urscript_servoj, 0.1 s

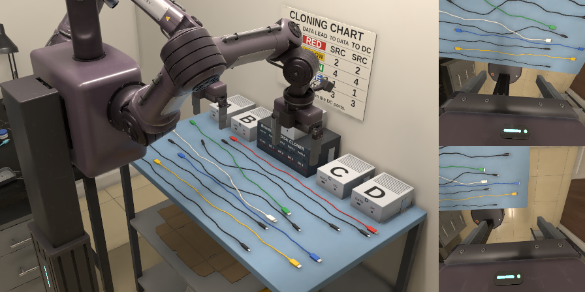R joints 13 135 -7 117 -75 43 116, 346 -431 375, 0 0 -100, 0 -100 0, 110. L joints 153 -6 -126 108 -27 47 -148, 368 -75 313, 0 0 -100, 0 -100 0, 110. Torso joints 793. Base. Camera -431 -1100 995, 54 66 -52, 77 -64 -1
servoj([0.2260, 2.3601, -0.1159, 2.0503, -1.3028, 0.7463, 2.0159]) # right
rq_move(0) # right
servoj([2.6686, -0.1121, -2.1924, 1.8866, -0.4788, 0.8199, -2.5875]) # left
rq_move(0) # left
set_torso([0.793])
set_base([0.000, 0.000, 0.0000])

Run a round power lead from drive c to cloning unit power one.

servoj([0.2303, 2.3632, -0.1070, 2.0609, -1.3057, 0.7486, 2.0265]) # right
servoj([2.6730, -0.0999, -2.1938, 1.9008, -0.4775, 0.8142, -2.5886]) # left
set_base([0.013, -0.024, -0.0375])
